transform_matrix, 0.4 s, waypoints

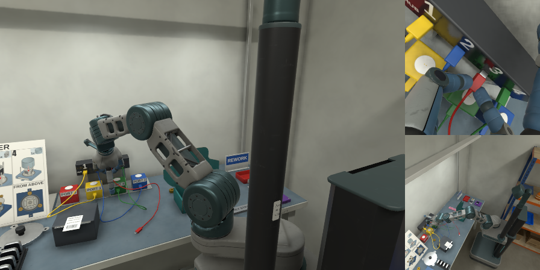R 722 329 106, 58 -8 -81, -10 -99 3, 8, tips 0 -13 156, 113 0 146, 0 15 158, -97 0 156. Base. Camera -309 400 543, 86 -44 -27, -45 -89 0
matrix: 0.808 -0.102 0.581 0.722 -0.067 -0.994 -0.082 0.329 0.586 0.027 -0.810 0.106; gripper: 0.008; thumb: 0.000 -0.013 0.156; index: 0.113 0.000 0.146; middle: 0.000 0.015 0.158; ring: -0.097 0.000 0.156
base: 0.000 0.000 0.000

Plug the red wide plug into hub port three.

matrix: 0.807 -0.102 0.582 0.726 -0.067 -0.994 -0.081 0.329 0.587 0.026 -0.809 0.113; gripper: 0.000; thumb: 0.000 0.018 0.134; index: 0.114 0.000 0.146; middle: 0.000 -0.034 0.110
